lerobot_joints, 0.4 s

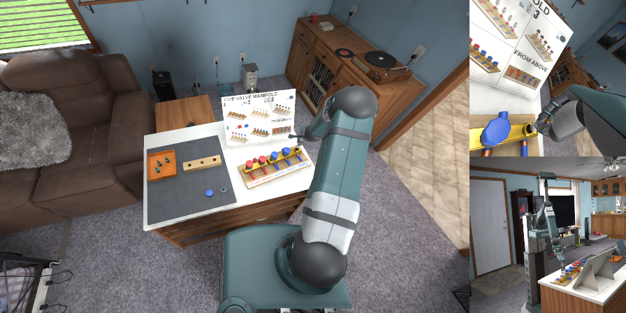R joints 19 56 96 -10 0, 644 -181 939, 0 0 -100, 95 -32 0, 4, tips 15 36 124, 24 54 125, 6 56 126. Torso joints 802. Base. Head 0 56. Camera 11 173 1746, 56 0 -83, 0 -100 0
{"j1.pos": 18.6, "j2.pos": 56.5, "j3.pos": 96.5, "j4.pos": -9.8, "j5.pos": -0.3, "grip.pos": 4, "thumb_x.pos": 15.4, "thumb_y.pos": 35.9, "thumb_z.pos": 123.9, "index_x.pos": 23.8, "index_y.pos": 54.1, "index_z.pos": 124.9, "middle_x.pos": 6.2, "middle_y.pos": 55.7, "middle_z.pos": 125.7, "t1.pos": 802.0, "forward.pos": 0.0, "left.pos": 0.0, "turn_left.pos": 0.0, "pan.pos": 0.0, "tilt.pos": 56.1}

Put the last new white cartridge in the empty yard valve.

{"j1.pos": 18.4, "j2.pos": 59.7, "j3.pos": 94.3, "j4.pos": -10.8, "j5.pos": -3.3, "grip.pos": 0, "thumb_x.pos": 14.4, "thumb_y.pos": 45.9, "thumb_z.pos": 120.9, "index_x.pos": 22.9, "index_y.pos": 50.6, "index_z.pos": 124.0, "middle_x.pos": 5.9, "middle_y.pos": 49.0, "middle_z.pos": 122.5, "t1.pos": 802.0, "forward.pos": 0.0, "left.pos": 0.0, "turn_left.pos": 0.0, "pan.pos": -0.2, "tilt.pos": 56.1}
